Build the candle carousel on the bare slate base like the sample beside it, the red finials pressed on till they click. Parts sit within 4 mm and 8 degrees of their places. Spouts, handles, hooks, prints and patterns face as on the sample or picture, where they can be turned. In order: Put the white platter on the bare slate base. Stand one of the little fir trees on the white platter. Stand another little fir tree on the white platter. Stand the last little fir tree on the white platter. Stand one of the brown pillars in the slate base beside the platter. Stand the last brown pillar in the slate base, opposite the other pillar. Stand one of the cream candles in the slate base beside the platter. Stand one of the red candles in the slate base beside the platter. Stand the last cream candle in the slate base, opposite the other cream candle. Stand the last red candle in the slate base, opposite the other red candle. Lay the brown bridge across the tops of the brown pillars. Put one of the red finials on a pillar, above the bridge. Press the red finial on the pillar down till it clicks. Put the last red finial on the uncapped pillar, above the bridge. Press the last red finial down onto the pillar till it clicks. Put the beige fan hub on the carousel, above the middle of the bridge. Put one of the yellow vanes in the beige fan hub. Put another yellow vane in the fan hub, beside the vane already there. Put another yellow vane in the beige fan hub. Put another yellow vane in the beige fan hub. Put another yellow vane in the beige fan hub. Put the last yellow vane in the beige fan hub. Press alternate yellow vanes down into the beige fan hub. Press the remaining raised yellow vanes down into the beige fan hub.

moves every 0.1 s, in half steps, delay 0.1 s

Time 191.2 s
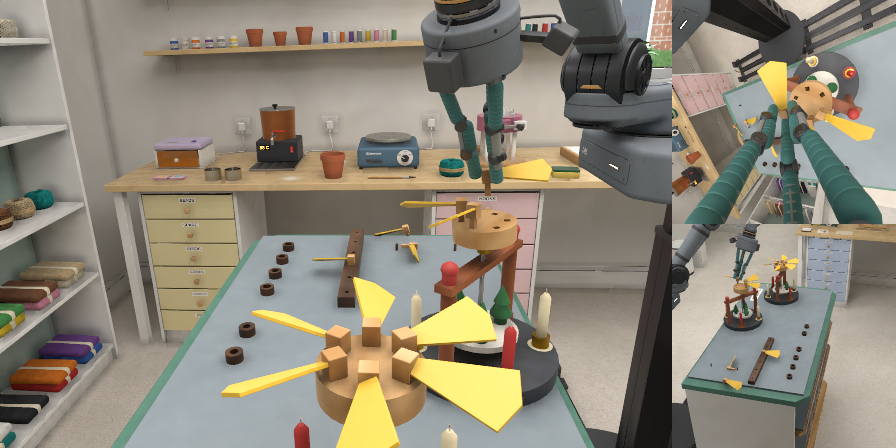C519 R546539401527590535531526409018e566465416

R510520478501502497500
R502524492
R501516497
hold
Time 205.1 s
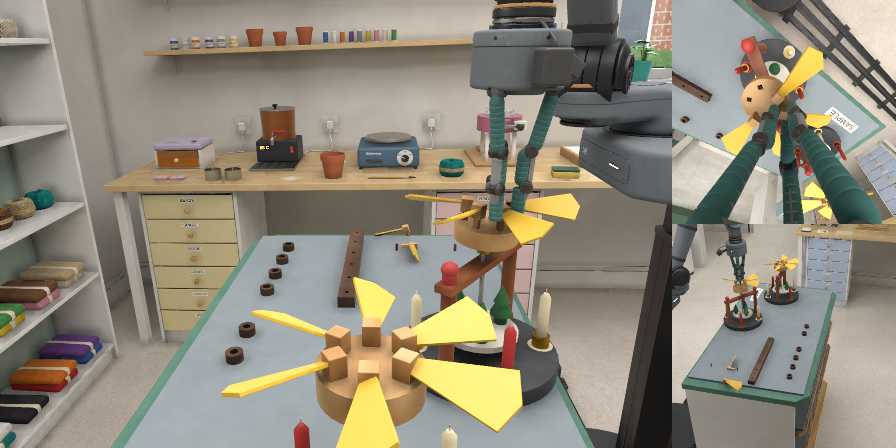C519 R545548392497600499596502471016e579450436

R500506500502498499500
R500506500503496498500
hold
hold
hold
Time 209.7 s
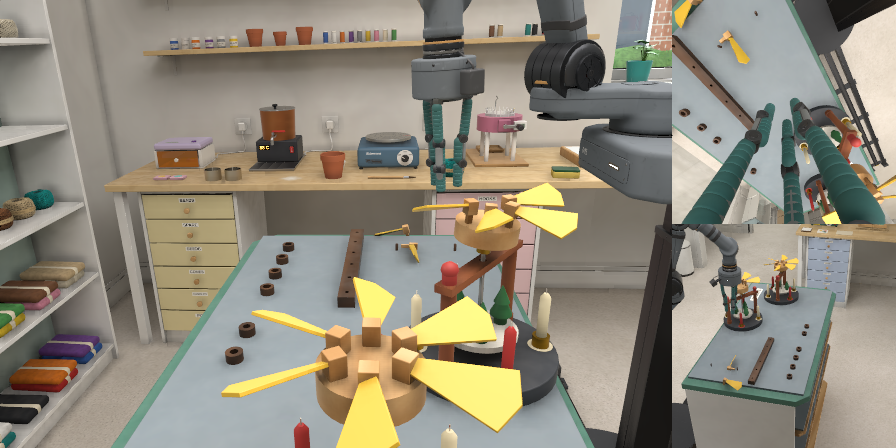C519 R541557459505600501600495505029e579445474

R488546598503508498500
R488546598503508498500
R487546596502508499500
R487548596502510499500
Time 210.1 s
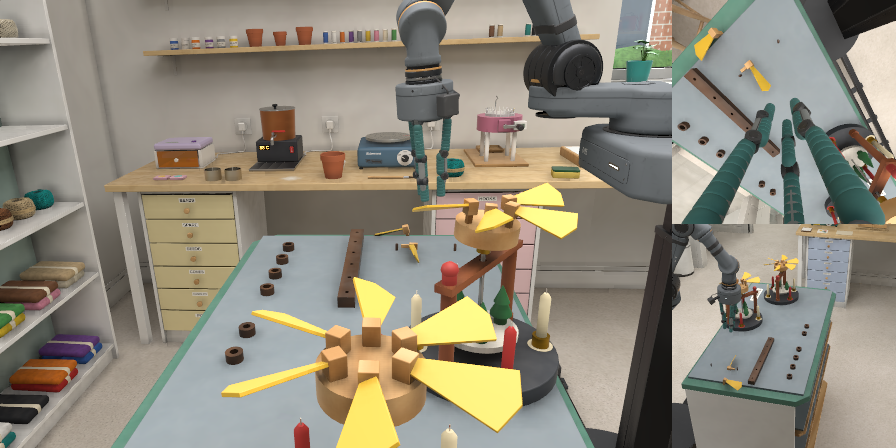C519 R538568480508600501600492499029e571448483

R488548598502510496500
R487546596502508496500
R485548597502508499500
R488548598502508499500
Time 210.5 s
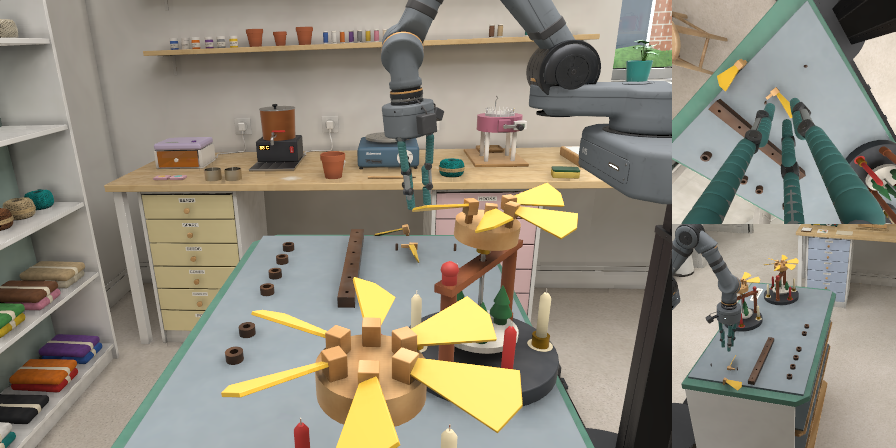C519 R535578501511599501599489492029e561455496

R489546595503508498500
R489542588503508498500
R491534568
R495528547503504501500
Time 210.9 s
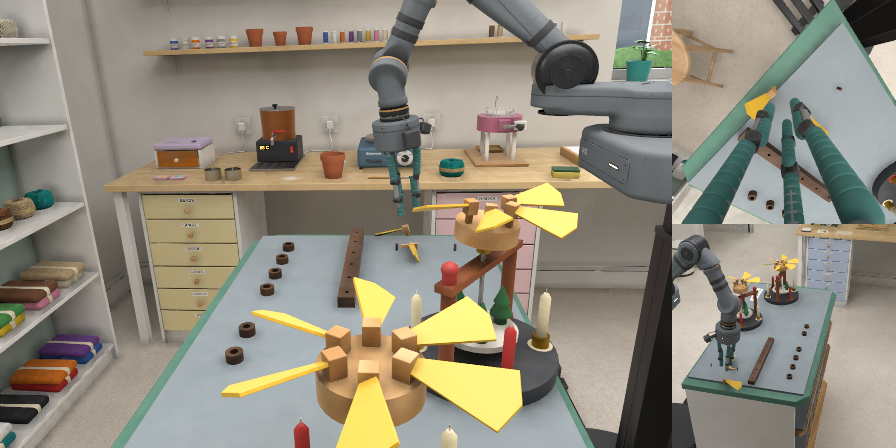C519 R532589522513599501598487486029e553466513

R498528524
R501528509
R499518503
R501506502
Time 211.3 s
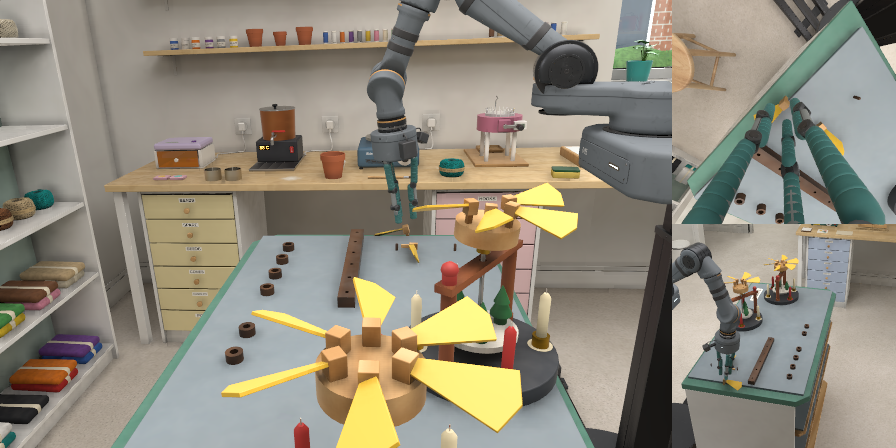C519 R532594526513599502598487485029e550469516

hold
R500498500500500500500
hold
hold
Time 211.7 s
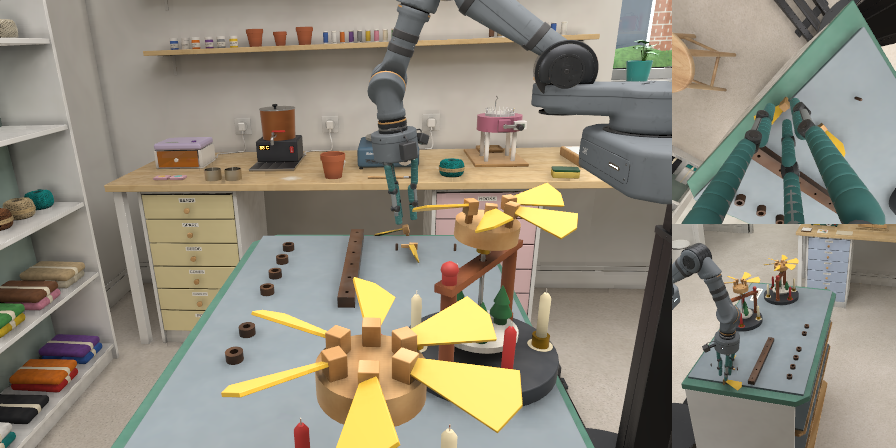C519 R532594526513599502598488485029e550470516

hold
R502514499
R504530500
R503536501500502500500
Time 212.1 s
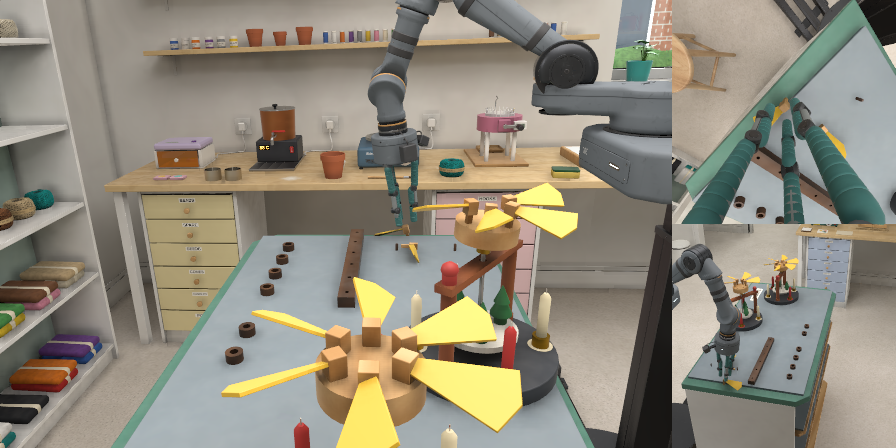C519 R533598526513599502598487485029e548472516

R503532501
R503518501
hold
hold
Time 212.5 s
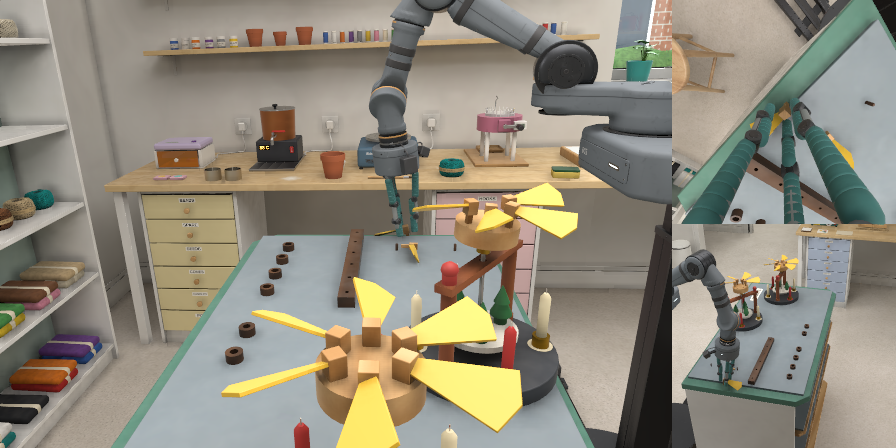C519 R533602526513599502598487484029e546475517

hold
R500500500500500500471
hold
hold
hold
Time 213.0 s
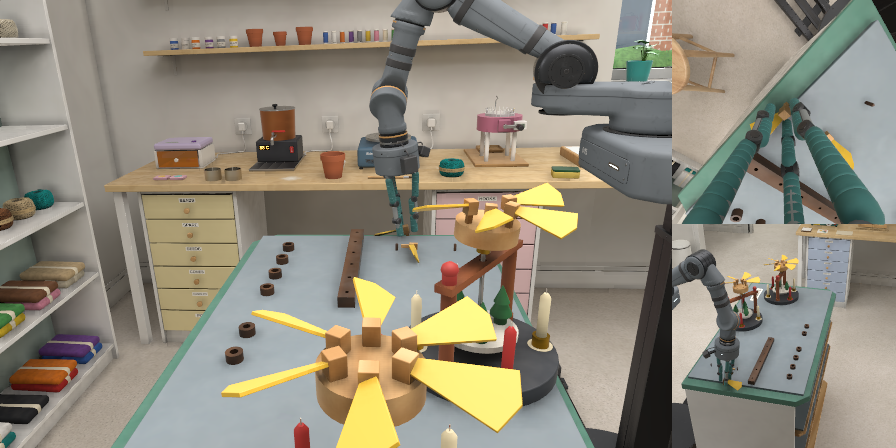C519 R533602526513599502598488484025e547475517

hold
hold
hold
hold
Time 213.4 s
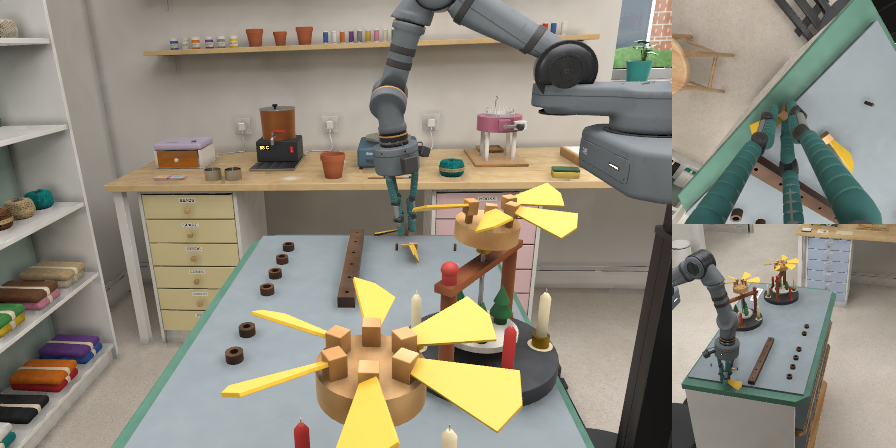C519 R533602526513599502598487484017e547475517

hold
hold
R499486498
R500472496500502500500
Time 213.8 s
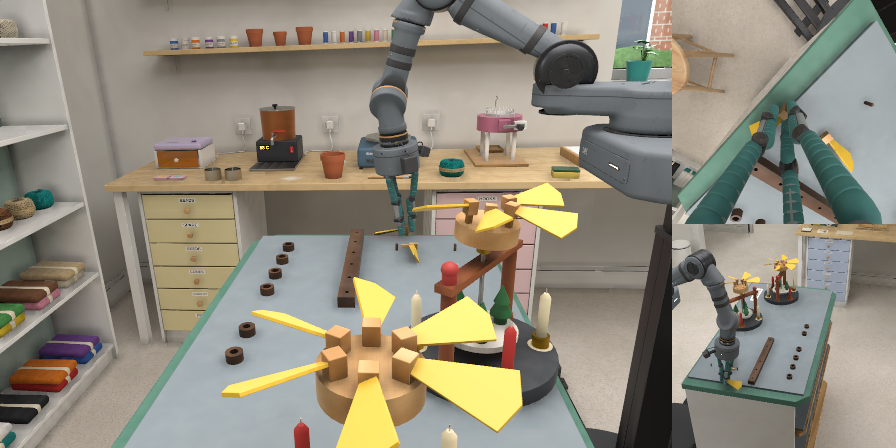C519 R533601526513599502598487484016e547474517

R502470480503508501500
R504474460503514501500
R505468434504524502500
R506462415503532505500
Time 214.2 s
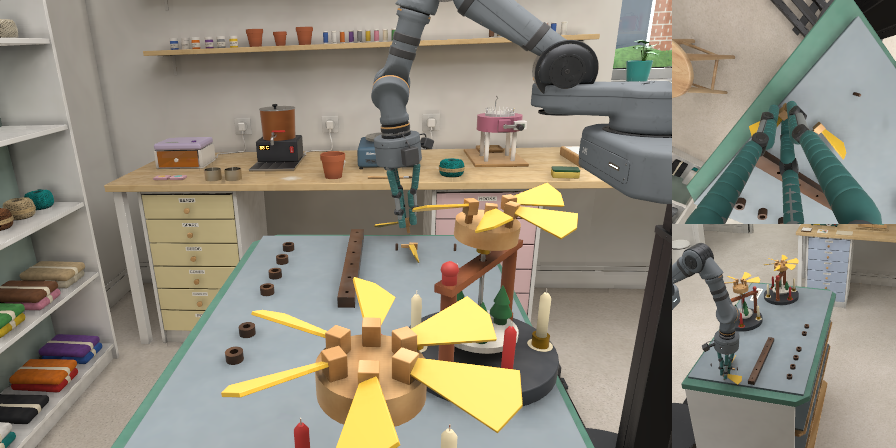C519 R534595520512599502596489476016e550467510

R508458407503536505500
R510456406503538505500
R510456406502538503500
R510458406502536503500
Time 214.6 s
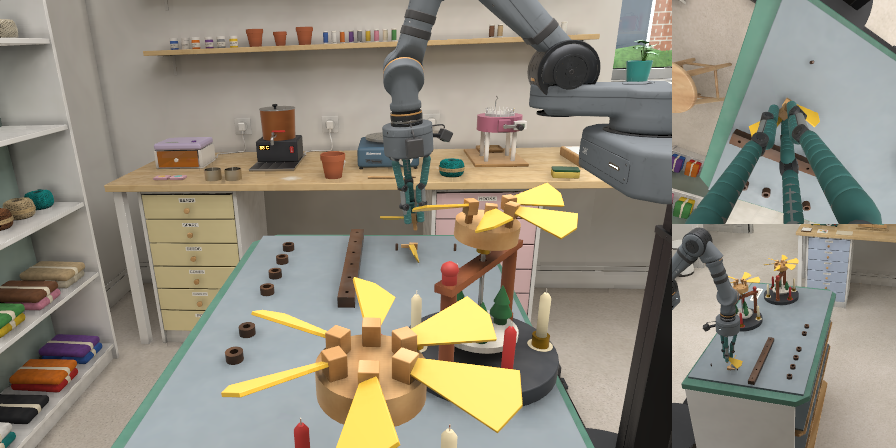C519 R536585500508600503587495450016e556458494

R510458406503536505500
R509458409505536504500
R510458411504536502500
R507458410502536503500
